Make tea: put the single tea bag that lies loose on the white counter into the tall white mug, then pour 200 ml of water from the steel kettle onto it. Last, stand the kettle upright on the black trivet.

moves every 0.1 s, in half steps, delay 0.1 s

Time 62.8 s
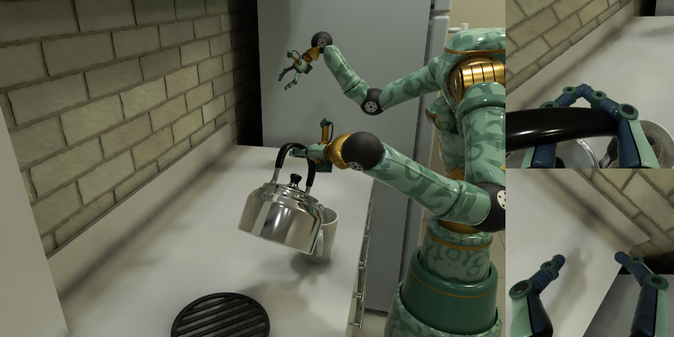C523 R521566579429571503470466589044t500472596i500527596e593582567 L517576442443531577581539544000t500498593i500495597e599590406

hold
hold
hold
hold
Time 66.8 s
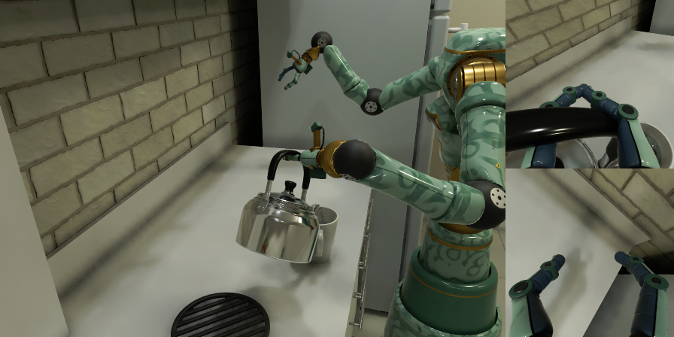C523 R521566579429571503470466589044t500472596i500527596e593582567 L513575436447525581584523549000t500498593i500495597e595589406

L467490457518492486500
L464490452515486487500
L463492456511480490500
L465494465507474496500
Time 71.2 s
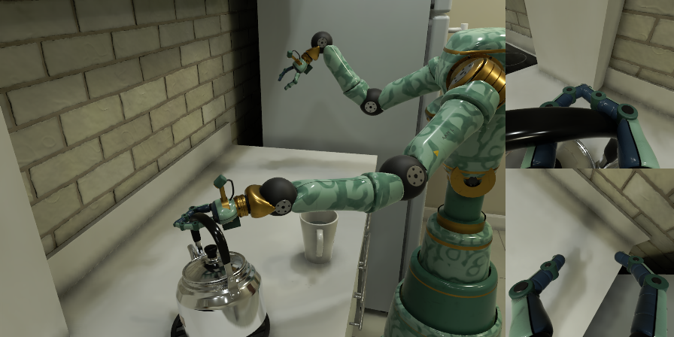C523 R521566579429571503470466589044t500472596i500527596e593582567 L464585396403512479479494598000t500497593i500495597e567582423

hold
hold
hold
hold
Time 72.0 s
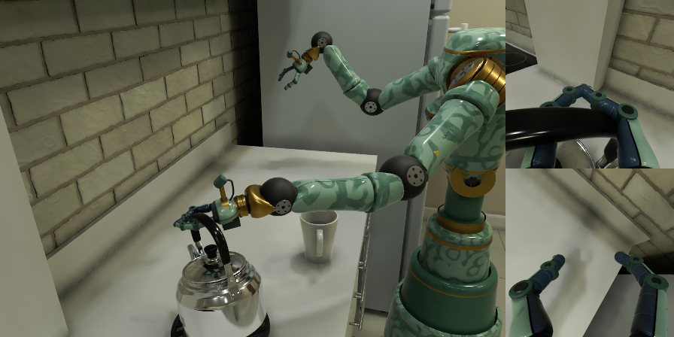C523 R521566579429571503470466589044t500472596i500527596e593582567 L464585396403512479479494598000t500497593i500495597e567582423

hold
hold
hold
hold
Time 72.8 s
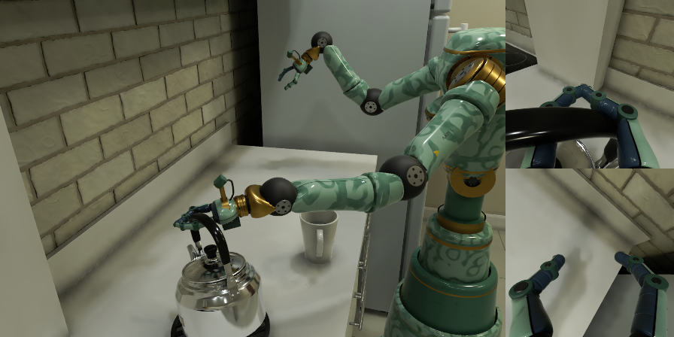C523 R521566579429571503470466589044t500472596i500527596e593582567 L463585396403512479479494598000t500497593i500495597e567582423

hold
hold
hold
hold
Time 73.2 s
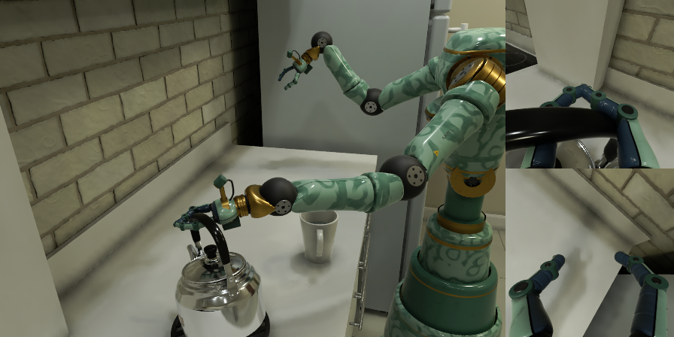C523 R521566579429571503470466589044t500472596i500527596e593582567 L463585396403512479479494598000t500497593i500495597e567582423

hold
hold
hold
hold
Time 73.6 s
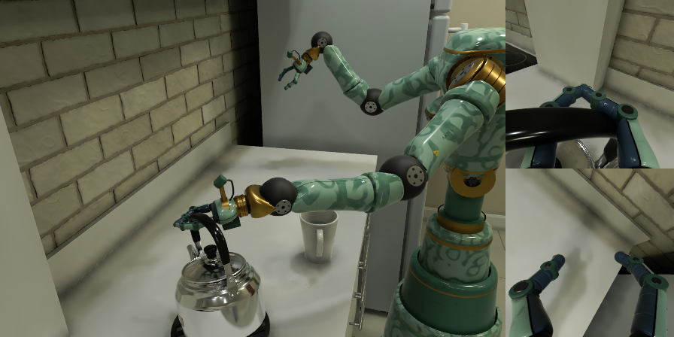C523 R521566579429571503470466589044t500472596i500527596e593582567 L463585396403512479479494598000t500497593i500495597e567582423

hold
hold
hold
hold
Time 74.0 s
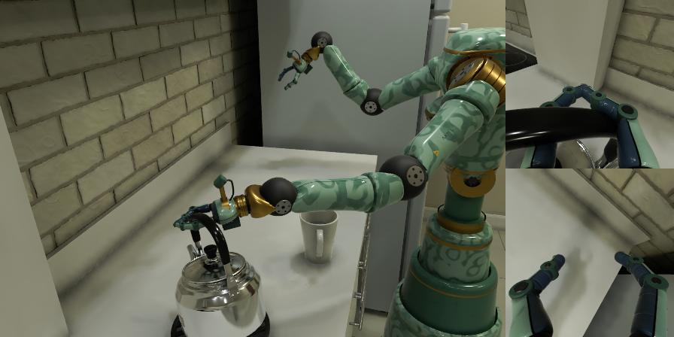C523 R521566579429571503470466589044t500472596i500527596e593582567 L463585396403512479479494598000t500497593i500495597e567582423

hold
hold
hold
hold
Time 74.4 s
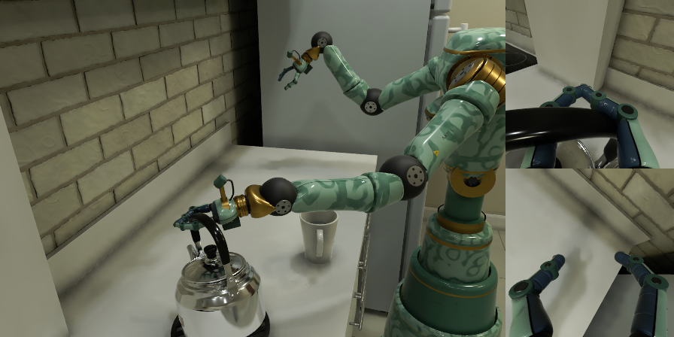C523 R521566579429571503470466589044t500472596i500527596e593582567 L463585396403512479479494598000t500497593i500495597e567582423

hold
hold
hold
hold
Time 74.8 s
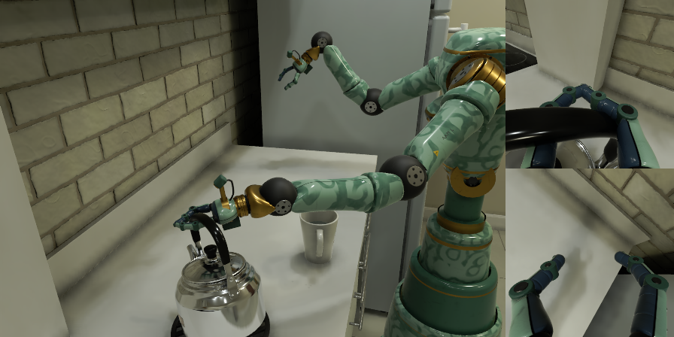C523 R521566579429571503470466589044t500472596i500527596e593582567 L463585396403512479479494598000t500497593i500495597e567582423

hold
hold
hold
hold
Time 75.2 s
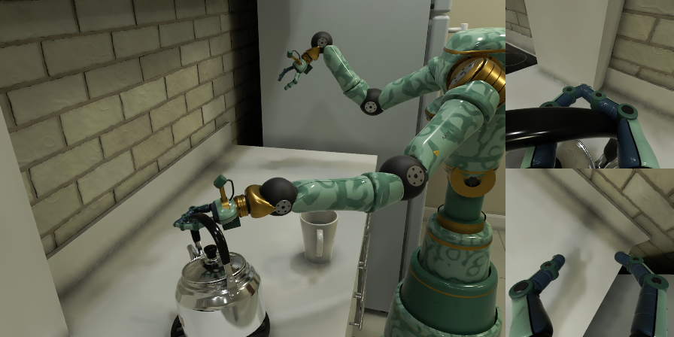C523 R521566579429571503470466589044t500472596i500527596e593582567 L463585396403512479479494598000t500497593i500495597e567582423

L505500503499500498500
L505508503500500500500
L506516501504500501500
L506518499506500499500
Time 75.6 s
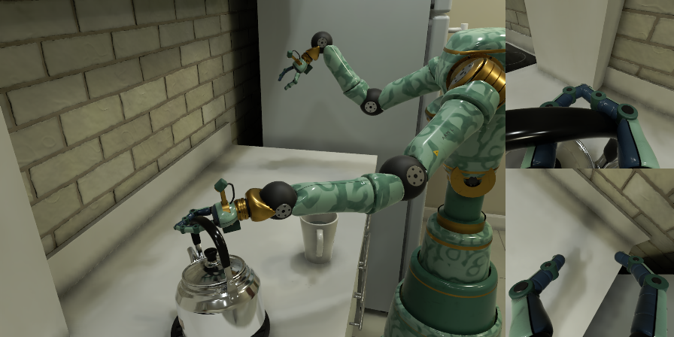C523 R521566579429571503470466589044t500472596i500527596e593582567 L463587396403510479479493597000t500497593i500495597e567582423

L506514499508502500500
L509508496511502505500i500535463
L512504495515500508500t500490492i500527478
L509502498516500510500t500511502i500504495
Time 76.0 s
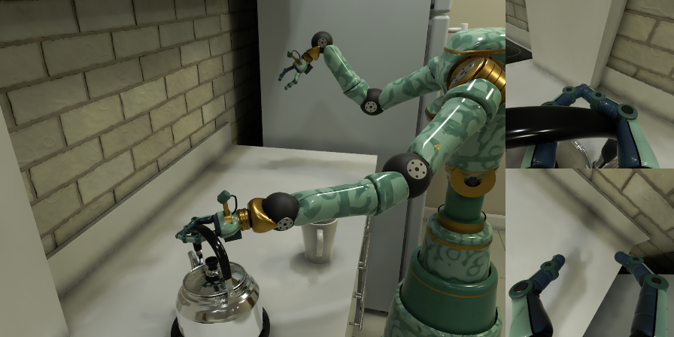C523 R521566579429571503470466589044t500472596i500527596e593582567 L464590395402508481480484597000t500497593i500495597e567580420

L506498499518500512500t500528504i500479500
L509494498520500513500t500530503i500474500
L511492496520500511500i500469500
L511496498520500509500i500478498
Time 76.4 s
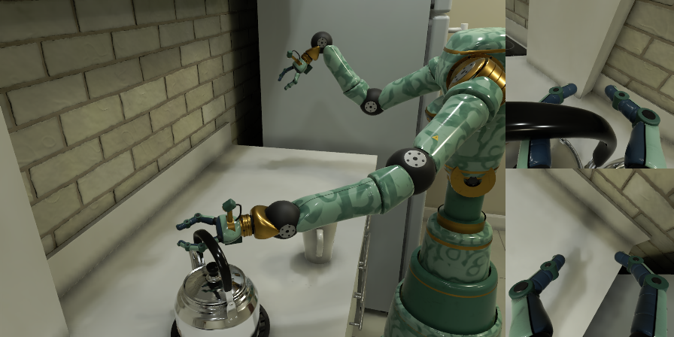C523 R521566579429571503470466589044t500472596i500527596e593582567 L465590394402501482482469593034t500523597i500479597e568576417

L508498500521500507500i500494499
L506498501521500505500i500502501
L507498504522500503500i500505501
L507498504524500504500
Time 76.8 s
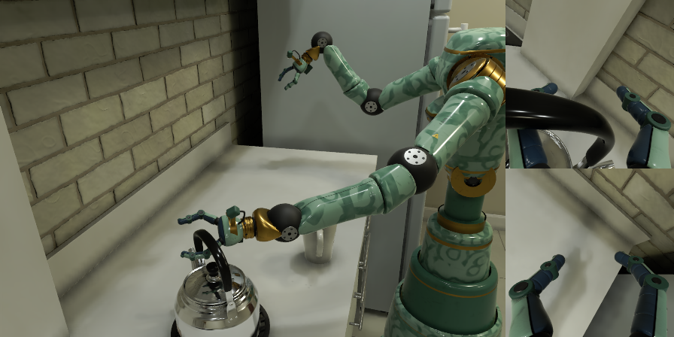C523 R521566579429571503470466589044t500472596i500527596e593582567 L465590393402499482484453587051t500529596i500468596e568576417

L507498504524500504500i500502500
L509498504522498503500
L517502508518500502500
L525498506512500503500e527526490
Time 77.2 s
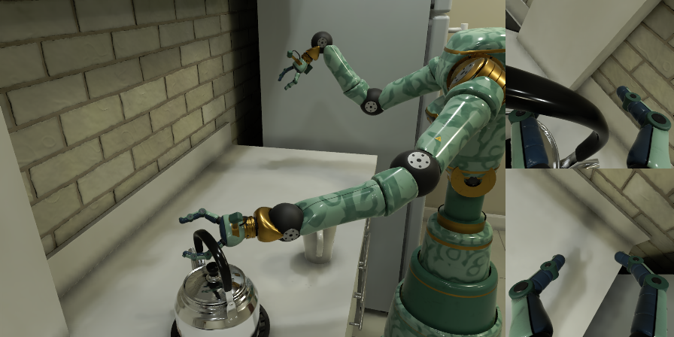C523 R521566579429571503470466589044t500472596i500527596e593582567 L466591393402500481485439578048t500529596i500470597e569577416

L534492504e536520478
L540490505e539504464
L550492508
L565492511
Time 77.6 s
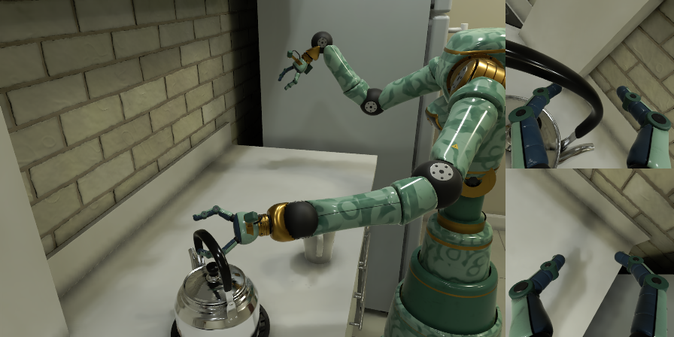C523 R521566579429571503470466589044t500472596i500527596e593582567 L473590394402499481486436575048t500529596i500470597e577580411

L573488513495502495500
L563480513482504488500
L546476513472504481500
L531474509470506478500
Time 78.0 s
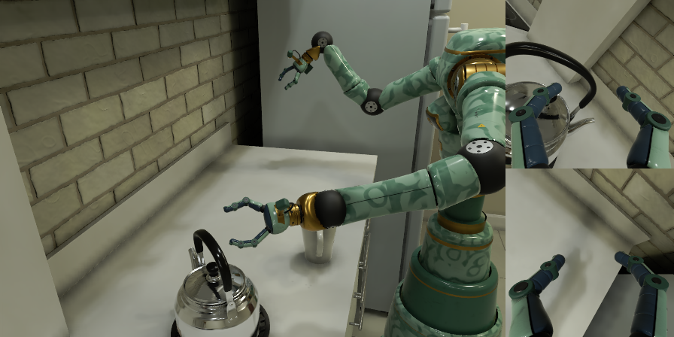C523 R521566579429571503470466589044t500472596i500527596e593582567 L486588397402504482483444581048t500529596i500470597e588567397

L521472505470506478500
L516472502468506480500
L514472501468506480500
L514472501470504478500
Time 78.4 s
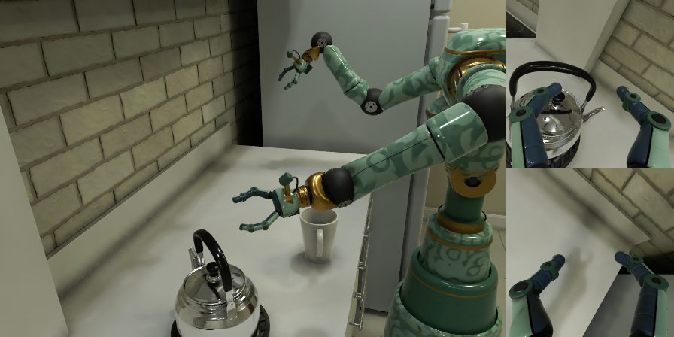C523 R521566579429571503470466589044t500472596i500527596e593582567 L490583398403516484480468592048t500529596i500470597e586544396

L512472503470504478500
L512472503470506480500
L512476503473506483500
L510482502482504488500
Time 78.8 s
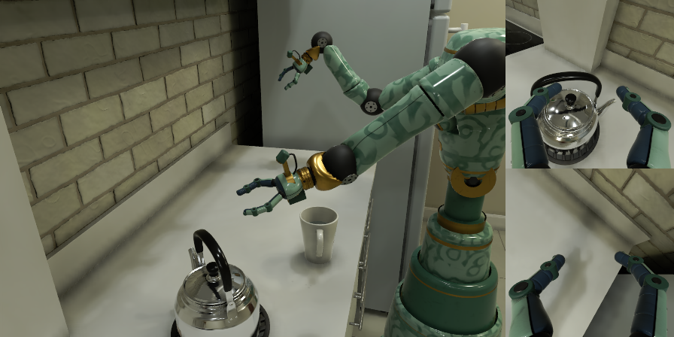C523 R521566579429571503470466589044t500472596i500527596e593582567 L492577398405527483480492598048t500529596i500470597e583528401

L506488501490502491500
hold
hold
hold
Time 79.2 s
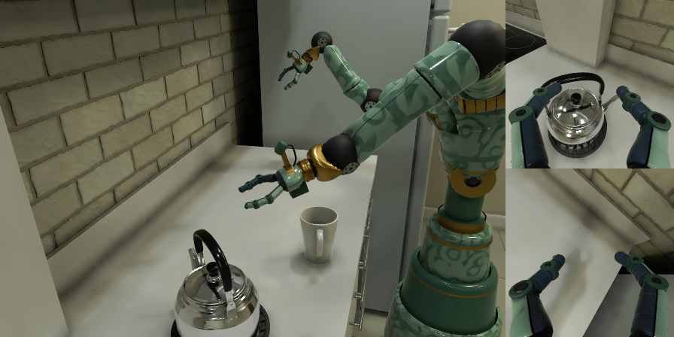C523 R521566579429571503470466589044t500472596i500527596e593582567 L492576398407531482482500598048t500529596i500470597e582522404

L504496501
hold
hold
hold
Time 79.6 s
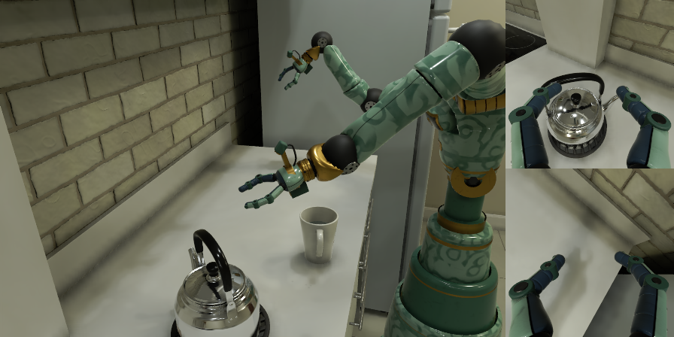C523 R521566579429571503470466589044t500472596i500527596e593582567 L492576398407531482481500598048t500529596i500470597e582522404

hold
hold
hold
hold
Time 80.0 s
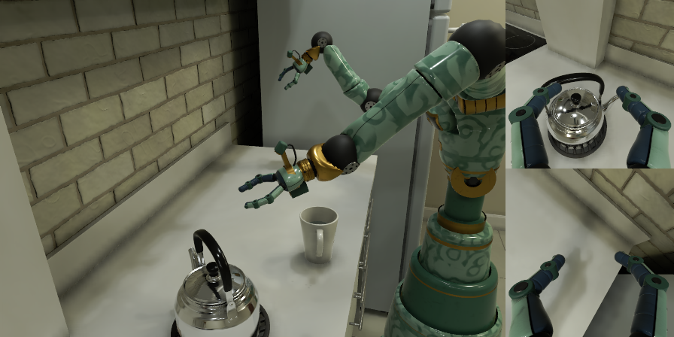C523 R521566579429571503470466589044t500472596i500527596e593582567 L492576398407531483481500598048t500529596i500470597e582522404

hold
hold
hold
hold
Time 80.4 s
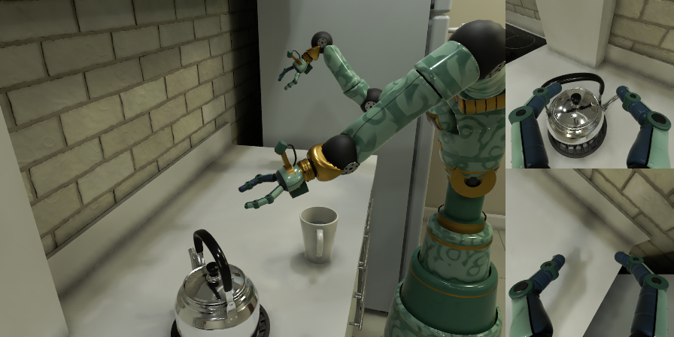C523 R521566579429571503470466589044t500472596i500527596e593582567 L492576398407531483481500598048t500529596i500470597e582522404

hold
hold
hold
hold
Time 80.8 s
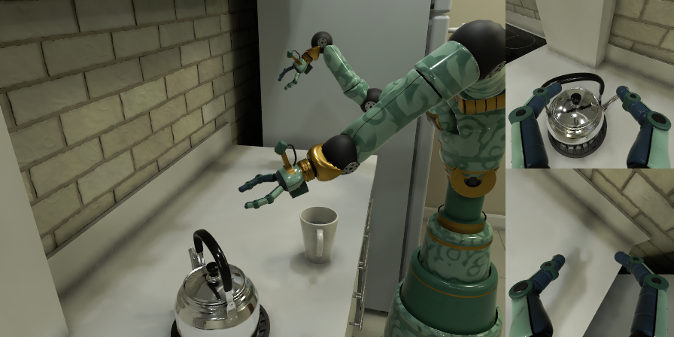C523 R521566579429571503470466589044t500472596i500527596e593582567 L492576398407531482481500598048t500529596i500470597e582522404

done
